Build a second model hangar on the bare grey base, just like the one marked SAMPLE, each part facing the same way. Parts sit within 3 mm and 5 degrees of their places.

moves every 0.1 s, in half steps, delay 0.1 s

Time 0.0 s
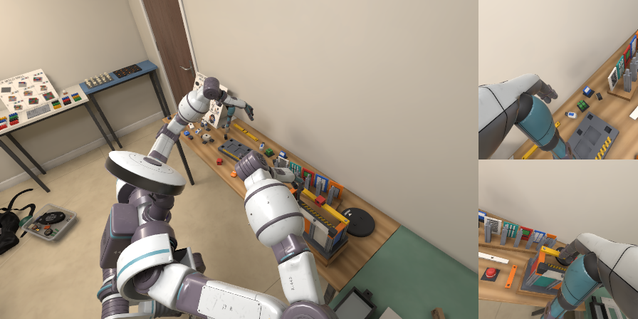C543 R525693407499600500593501537119t521486652i530630654m506630655e528660286 L484695542500600500407500463119t521513652i530370654m506370654e374715547

hold
R500496500e503504503 L500496500
R500484500e508512509 L500484500e494482500
R499472498e510510512 L499470498e492466499
R499460498e508498512 L497458500e492456499
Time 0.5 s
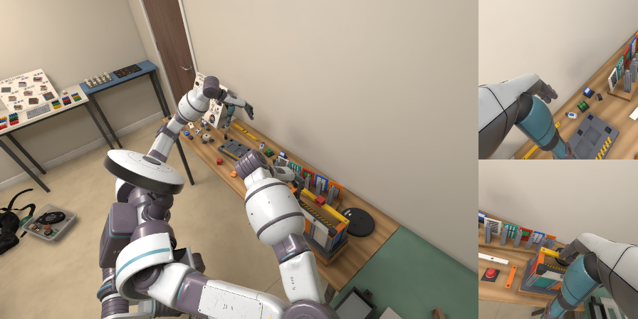C543 R525690407499600500593501537119t521486652i530630654m506630655e529661288 L484692542500600500407500463119t521513652i530370654m506370654e373711547

R499450498e506488513 L499450498e497452500
R498442501e505480515 L500442500e504450499
R498446501e502474511 L500444500e504452499
R500452500e499470508 L500452500502500499500e502456499
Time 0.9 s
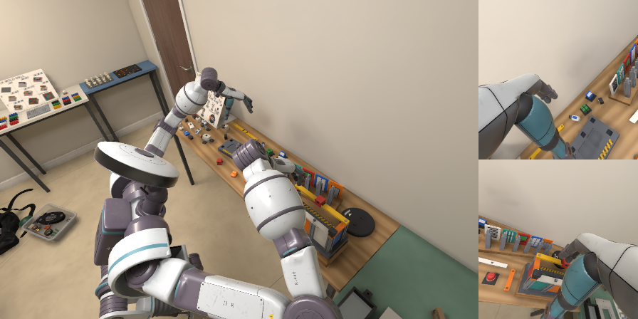C543 R525678407499600500593501537119t521486652i530630654m506630655e530657290 L483680541500600500407500463119t521513652i530370654m506370654e374700547

R500458500e498472504 L500458500e499462498
R500462500500500497500e498474504 L500462500e499464498
R500462500e498474504 L501462502e500464497
R500458500e498470504 L501458502e500460497
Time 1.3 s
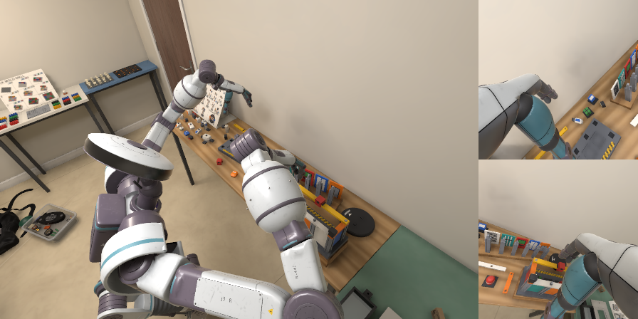C543 R525671407500600500593500537119t521486652i530630654m506630655e530653291 L483672541501600500407501463119t521513652i530370654m506370654e374694547

R500456500e498468504 L500454500e499456498
R500460500e497470503 L499460498e497458497
R500460500e497470503 L500460500e497458497
R501458502e497468503 L500458500e497456497
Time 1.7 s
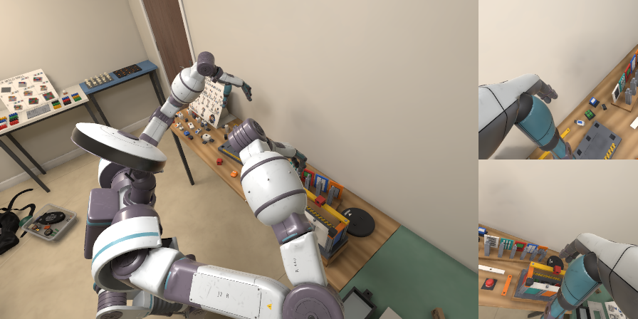C543 R525660407501600500593499537119t521486652i530630654m506630655e529645292 L483662541501600500407501463119t521513652i530370654m506370654e374683546

R501466502e497472503 L500464500e495458497
R501480502500500503500e496482501 L501480502498500501500e492466497
R503494500e498496504
Re501508504 L503502500
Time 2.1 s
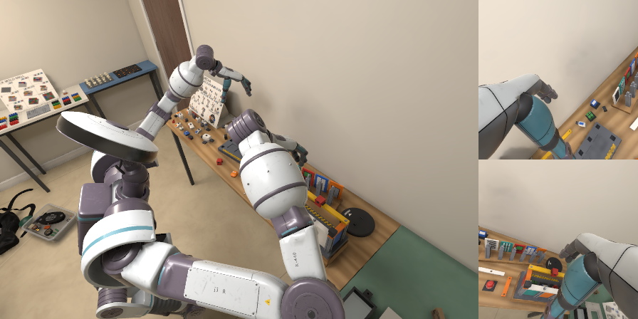C543 R525655407499600500593501537119t521486652i530630654m506630655e528641292 L483657542500600500407500463119t521513652i530370654m506370654e373676546

hold
hold
hold
hold
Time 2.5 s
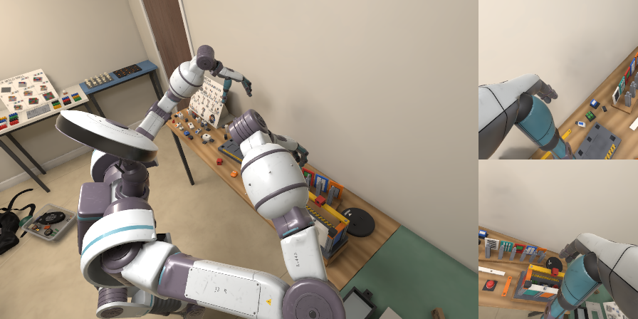C543 R525656407499600500593501537119t521486652i530630654m506630655e529642293 L484657541500600500407500463119t521513652i530370654m506370654e373676546

hold
R498502501500500503500
R497506500501500504500
R494510500501500507500
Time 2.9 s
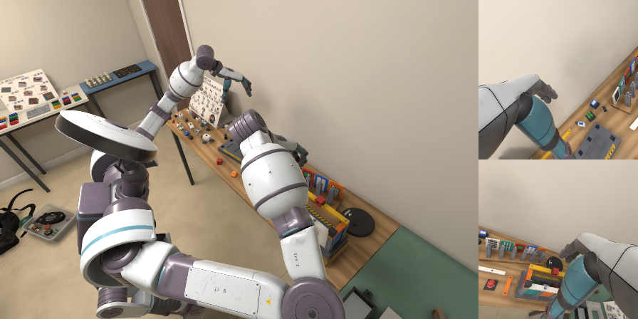C543 R525656407498600500593502537119t521486652i530630654m506630655e529642293 L484657541500600500407500463119t521513652i530370654m506370654e373676546

R492514499501498510500e498502494
R489516499503498513500e495502488
R487518500503498516500e497508487
R486520499506500519500e495512488
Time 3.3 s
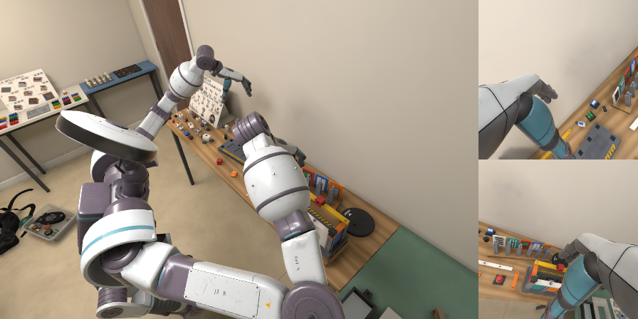C543 R522660407489599501592510538119t521486652i530630654m506630655e528643291 L484657541500600500407500463119t521513652i530370654m506370654e373676546

R483526499505500522500e494514481
R479526497505500525500e494516481 L500500500
R476524500506500529500e494516481
R473524499508500530500e492516475
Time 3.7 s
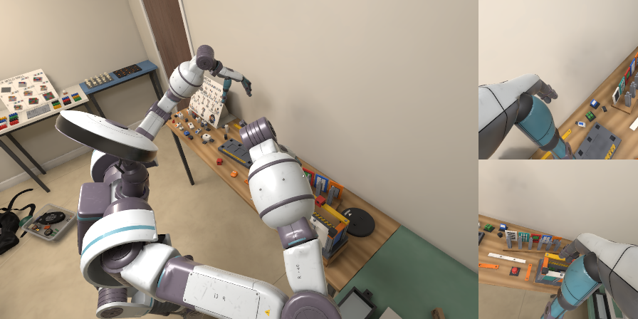C543 R518664407474596505590523538119t521486652i530630654m506630655e527646288 L484657541500600500407500463119t521513652i530370654m506370654e373676546

R470524499509502532500e491518474
R467522499510504536500e490522469
R466518497511504541500e488522474
R466514497511506543500e487524469
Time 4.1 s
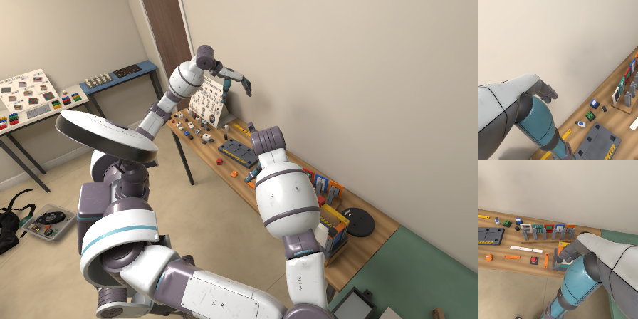C543 R510669407451586511582542539119t521486652i530630654m506630655e525650283 L484657542500600500407500463119t521513652i530370654m506370654e373676546

R465510499512508545500e486526468
R466504500512510548500e484522466
R469496500513512552500e483524465
R472488501514514554500e480526462
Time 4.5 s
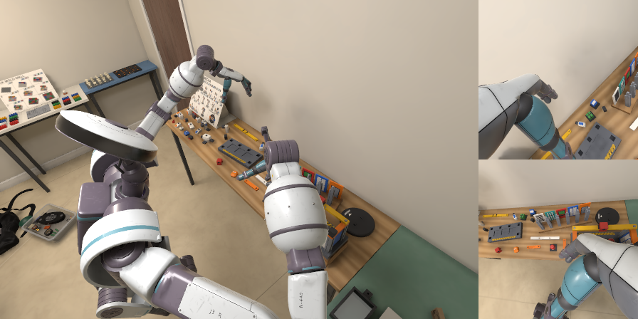C543 R501669407426564521567564539119t521486652i530630654m506630654e523655276 L484657541500600500407500463119t521513652i530370654m506370654e373676546

R477482501514516556500e479522463
R484474500515520558500e475522458
R494468500514522559500e475524458
R507462499514524562500e473524460
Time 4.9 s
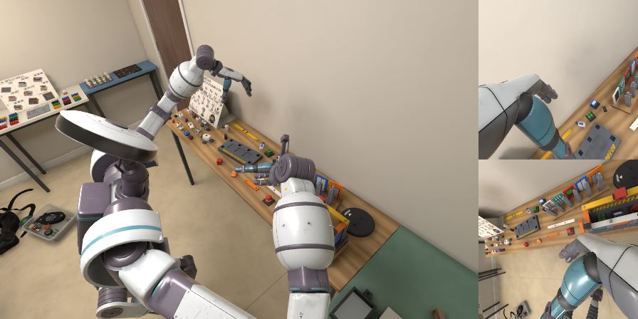C543 R496662409411522539537584539119t521486652i530630654m506630654e517661266 L484657541500600500407500463119t521513652i530370654m506370654e373676546

R521458500513528565500e472522461
R534456497513530568500e468522456
R547456494513532568500e468520459
R559452492513532568500e466514458
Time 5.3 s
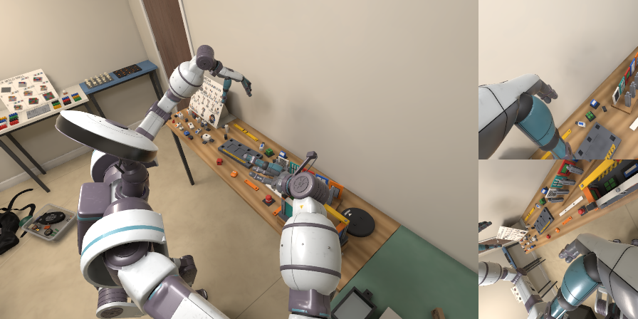C543 R501652409419481555508590542119t521486652i530630654m506630654e512664260 L484657542500600500407500463119t521513652i530370654m506370654e373676546

R565448489513532568500e468510459
R566440485515532564500e468506462
R566436485517532559500e469504464
R567432483517532557500e470494465
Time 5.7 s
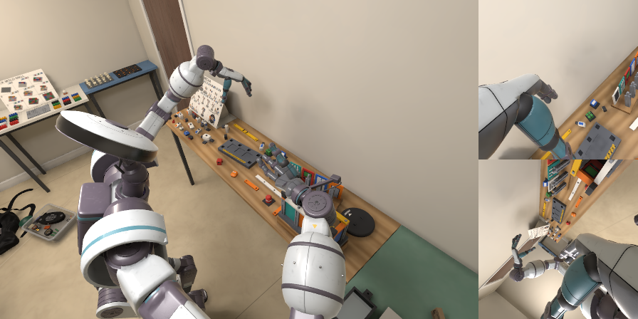C543 R516638407452444567477582553119t521486652i530630654m506630654e506666252 L484657541500600500407500463119t521513652i530370654m506370654e373676546

R568438478515530558500e472498471
R574444473514530559500e471496469
R579458469511530559500e470494468
R582474467509530560500e470494468
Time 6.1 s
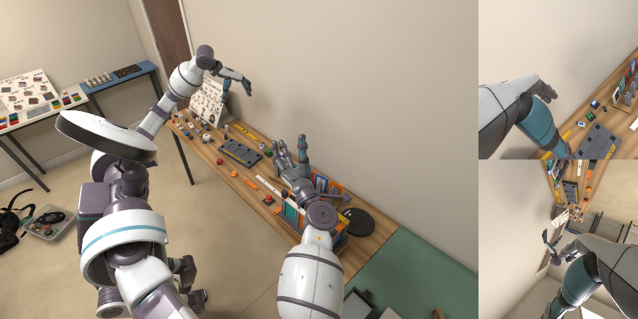C543 R534625403495425566460562567119t521486652i530630654m506630654e500665245 L484657542500600500407500463119t521513652i530370654m506370654e373676546

R582486464507530560500e471494472
R581500460504528560500e468492469
R576516456502526561500e469492473
R570532456499526564500e468492472
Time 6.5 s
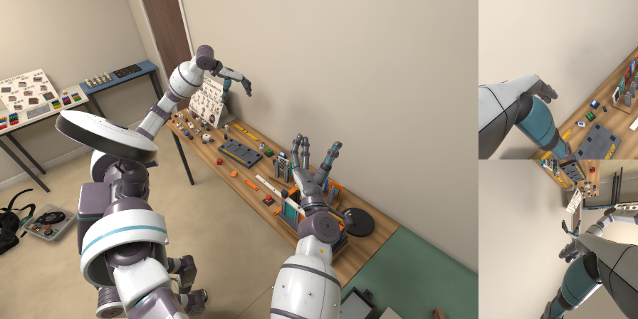C543 R556624393546433559452537580119t521486652i530630654m506630654e492663238 L484657542500600500407500463119t521513652i530370654m506370654e373676546

R562544455496524564500e468490472
R553554455496522564500e468490472
R543562452495520562500
R534568445492520562500
